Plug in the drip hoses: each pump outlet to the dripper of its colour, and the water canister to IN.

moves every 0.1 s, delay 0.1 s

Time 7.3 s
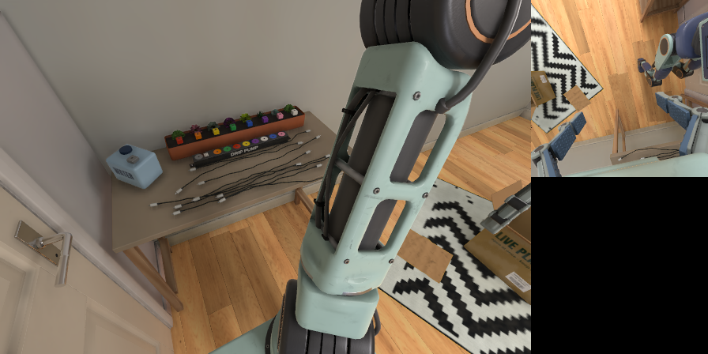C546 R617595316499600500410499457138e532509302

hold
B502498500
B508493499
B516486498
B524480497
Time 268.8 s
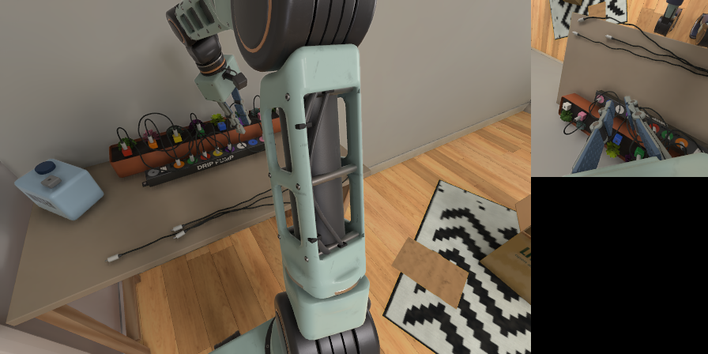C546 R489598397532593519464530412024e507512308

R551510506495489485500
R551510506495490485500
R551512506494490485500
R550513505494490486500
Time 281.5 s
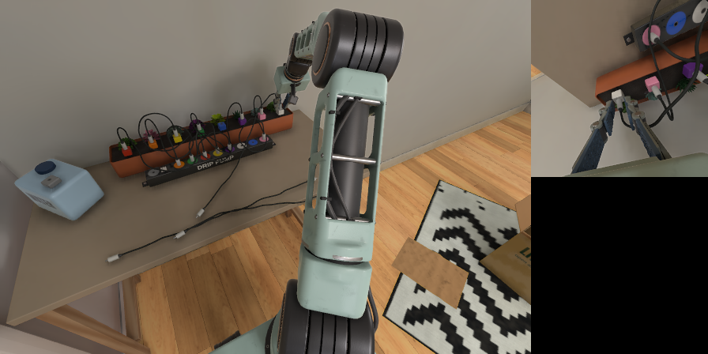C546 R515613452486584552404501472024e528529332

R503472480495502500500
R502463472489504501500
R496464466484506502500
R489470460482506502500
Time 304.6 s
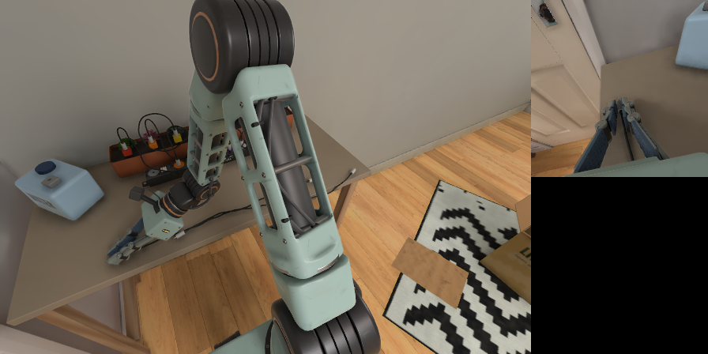C546 R409638317423551462456500590011e493523321

hold
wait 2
R500493503503499499500
R501485504506496498500
R502480505510492497500
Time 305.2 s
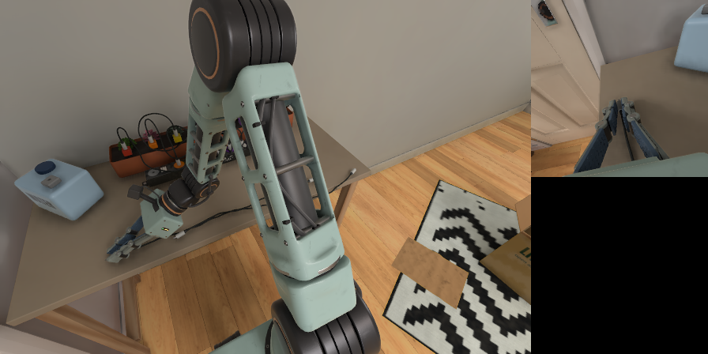C546 R409636318424553463455498589011e493522319

R503481509513490497500
R503484512515488497500
R504486513515488497500
R505488515515489496500
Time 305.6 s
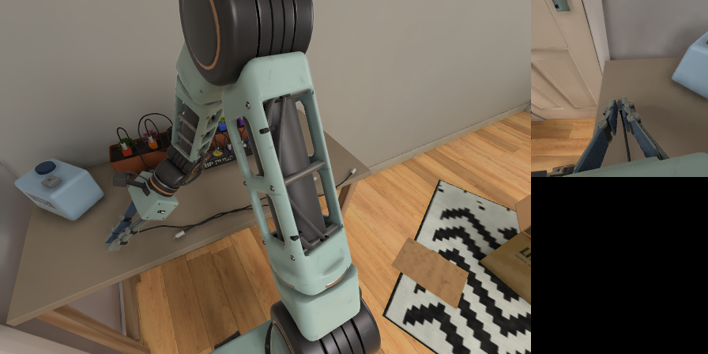C546 R410629322433564463440483578011e495515310

R505490515515489496500
R505492516515488497500
R505493516515488497500
R506494516514489497500
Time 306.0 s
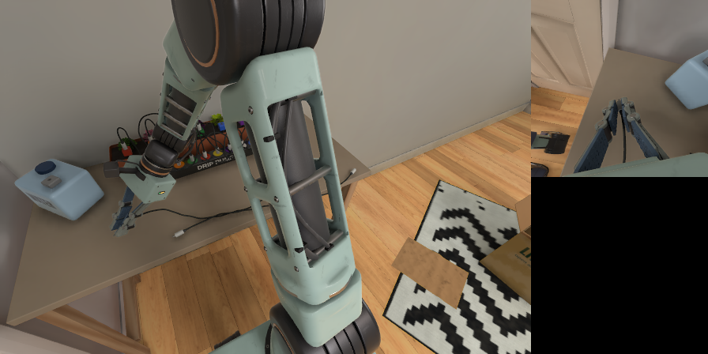C546 R413624330444577468425469558011e496511303

R506495517515489497500
R505496517515488496500
R505497517515488496500
R505497516515489497500
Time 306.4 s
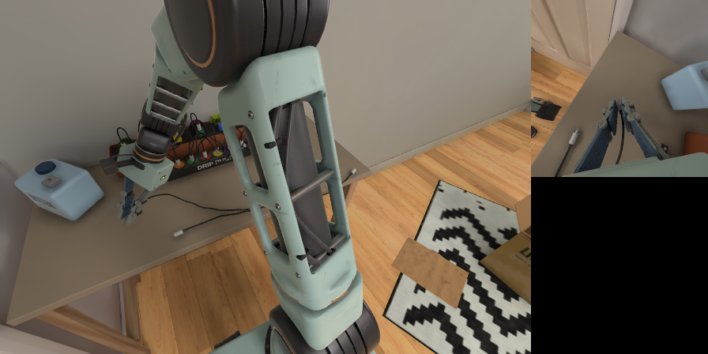C546 R415623336452585476415463539011e496510300

R505497516515489497500
R504498517515489497500
R504499517515488496500
R505499516515488496500
